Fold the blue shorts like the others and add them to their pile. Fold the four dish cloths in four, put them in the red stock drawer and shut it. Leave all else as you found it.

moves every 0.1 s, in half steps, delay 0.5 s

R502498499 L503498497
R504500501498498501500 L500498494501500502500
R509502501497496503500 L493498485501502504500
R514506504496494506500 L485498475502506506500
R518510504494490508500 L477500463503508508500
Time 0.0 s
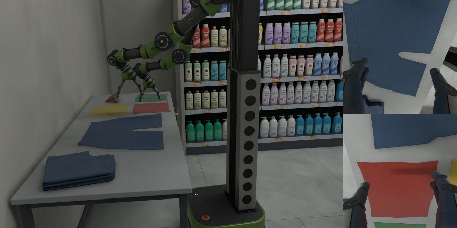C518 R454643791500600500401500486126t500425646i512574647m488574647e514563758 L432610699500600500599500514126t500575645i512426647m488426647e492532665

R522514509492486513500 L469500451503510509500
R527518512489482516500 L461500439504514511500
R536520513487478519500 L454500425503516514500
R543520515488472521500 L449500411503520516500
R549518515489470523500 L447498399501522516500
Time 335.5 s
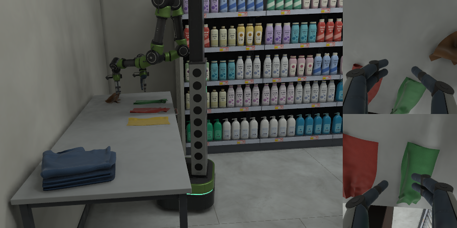C518 R439635845500600500477500597049t500466646i512532647m488532647e519566878 L389635831500600500476500597049t500534646i512467647m488467647e469565776

R434468600502522499500 L502468506
R429468597502522499500 L500466506500502500500
R427466590502522499500 L501466508500502500500
R426466582502522499500 L501468508
R424468570500522500500 L501468510500502500500
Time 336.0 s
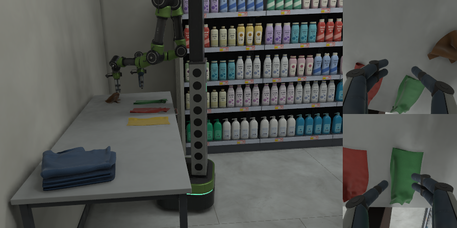C518 R431630860500600499487501599049t500466646i512532647m488532647e513567875 L389630831500600500477500597049t500534646i512467647m488467647e470565776

R423468560500522500500 L499468511
R421468548503522501500 L499468511500502500500
R422468537503524501500 L498470513500502500500
R420470525503524501500 L499470515
R418470515501524502500 L498470520
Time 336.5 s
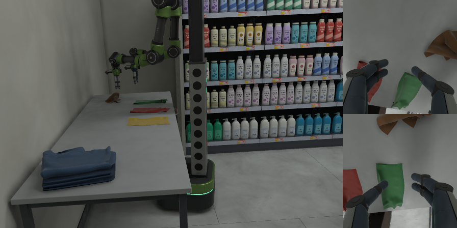C518 R416624879500600500502500600049t500466646i512532647m488532647e498567877 L388624833500600500478500598049t500534646i512467647m488467647e469565776

R414470508500524500500 L496470527500502500500
R409470505500526500500 L493472536
R401470501500526500500 L491472543
R396472499501526502500 L489474550
R391472494501526502500 L487472557
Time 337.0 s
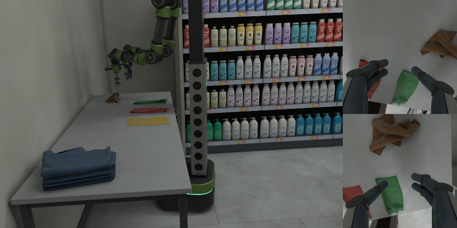C518 R399618888500600500519500598049t500466646i512532647m488532647e484564882 L388618835500600500480500598049t500534646i512467647m488467647e467564778

R389472489501526502500 L485474562501502502500
R392474487501524502500 L487474563
R401476487501522502500 L488478559
R415480486501520502500 L490482552
R428482486501516502500 L491484543
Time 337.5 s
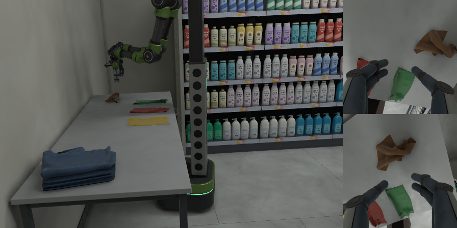C518 R379612889501600500536500593049t500466646i512532647m488532647e467559885 L386612844500600500481501598049t500534646i512467647m488467647e462562782

R445486487501512502500 L492486534
R459488491501508502500 L497490524
R477492493 L498492513
hold
R499498498500502500500
